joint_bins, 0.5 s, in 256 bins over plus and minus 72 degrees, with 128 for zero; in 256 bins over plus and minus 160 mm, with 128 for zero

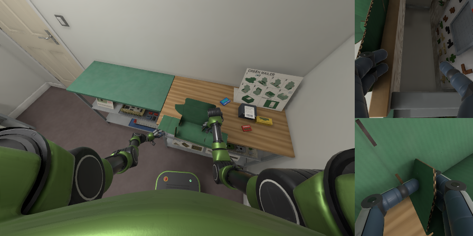R joints -2 7 85 -17 -107 -54, 507 -197 832, 18 26 -95, 57 76 32, 0, tips 0 -1 138, 12 14 150, -12 9 146. L joints 21 13 31 59 -55 -121, 498 155 738, 50 -86 -8, -6 6 -100, 79, tips 0 49 145, 12 -47 147, -12 -47 147. Torso joints 713. Base. Camera 96 6 1702, 50 3 -87, 7 -100 0

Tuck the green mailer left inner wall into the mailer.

128 128 128 128 128 128 0 128 128 128 128 128 128 128 128 128 123 110 177 115 98 175 160 128 128 128 128 128 128 128 128 128 128 128 128 128
